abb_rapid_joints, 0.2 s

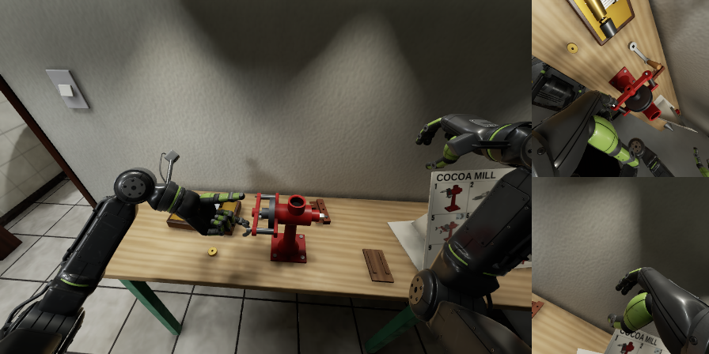R joints 47 15 16 120 19 -105 -7, 531 -329 349, 47 0 -88, 88 0 47, 46, tips 15 16 124, 24 77 126, 6 77 125, -10 40 66, -21 39 60. L joints 29 36 -15 116 89 -86 131, 426 84 234, 0 -100 1, -17 1 99, 73, tips 15 13 123, 16 -107 123, 6 -43 74, -10 -40 66, -22 -39 59. Torso joints 426. Base. Head 4 40. Camera 108 6 605, 77 6 -64, 7 -100 0
T_ROB_R: MoveAbsJ [47.0,14.6,16.4,120.0,19.5,-104.9,-6.6], vmax, fine, tool0;
T_ROB_R: g_MoveTo 45.7;
T_ROB_R: Set_thumb [14.9,16.4,124.2];
T_ROB_R: Set_index [23.8,77.4,125.8];
T_ROB_R: Set_middle [6.3,76.8,125.3];
T_ROB_R: Set_ring [-9.7,40.1,65.8];
T_ROB_R: Set_little [-21.0,39.2,59.9];
T_ROB_L: MoveAbsJ [28.9,35.5,-14.7,115.6,89.1,-86.4,131.2], vmax, fine, tool0;
T_ROB_L: g_MoveTo 72.7;
T_ROB_L: Set_thumb [15.0,12.6,122.9];
T_ROB_L: Set_index [16.2,-106.8,123.4];
T_ROB_L: Set_middle [6.3,-43.5,74.1];
T_ROB_L: Set_ring [-9.8,-40.1,66.0];
T_ROB_L: Set_little [-21.6,-39.4,59.4];
Set_torso [425.6];
Set_base [0.0,0.0,0.0];
Set_head [4.2,39.5];

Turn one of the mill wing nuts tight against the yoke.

T_ROB_R: MoveAbsJ [47.0,14.7,16.4,120.0,19.5,-104.9,-6.6], vmax, fine, tool0;
T_ROB_R: Set_thumb [14.9,15.9,124.3];
T_ROB_R: Set_index [23.8,77.3,125.8];
T_ROB_R: Set_middle [6.3,77.1,125.2];
T_ROB_R: Set_ring [-9.7,40.0,65.8];
T_ROB_R: Set_little [-21.1,39.3,59.2];
T_ROB_L: MoveAbsJ [27.7,36.5,-13.7,118.7,89.9,-86.4,133.1], vmax, fine, tool0;
T_ROB_L: g_MoveTo 72.0;
T_ROB_L: Set_thumb [15.1,12.6,122.9];
T_ROB_L: Set_index [15.7,-105.5,123.8];
T_ROB_L: Set_middle [6.3,-43.5,73.3];
T_ROB_L: Set_ring [-9.8,-40.1,66.1];
T_ROB_L: Set_little [-21.4,-39.4,59.6];
